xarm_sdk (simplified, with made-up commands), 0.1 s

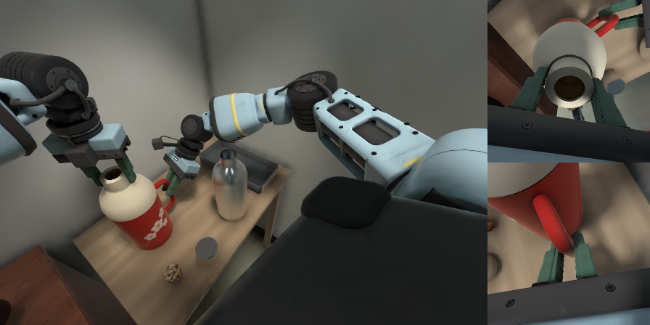R 596 -130 104, 0 65 -76, 100 0 0, 14. L 569 -37 253, 0 0 -100, -57 -82 0, 55. Base. Camera 177 -55 567, 53 -49 -70, -68 -73 0
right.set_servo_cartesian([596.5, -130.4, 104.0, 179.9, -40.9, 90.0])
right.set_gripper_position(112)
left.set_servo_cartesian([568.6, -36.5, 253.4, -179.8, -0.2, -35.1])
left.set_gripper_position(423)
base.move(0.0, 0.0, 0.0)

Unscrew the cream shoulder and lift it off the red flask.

right.set_servo_cartesian([596.8, -130.6, 104.0, 179.6, -41.0, 90.1])
right.set_gripper_position(0)
left.set_servo_cartesian([568.5, -36.6, 253.5, -179.9, -0.2, -36.1])
left.set_gripper_position(292)
base.move(0.0, 0.1, 0.0)
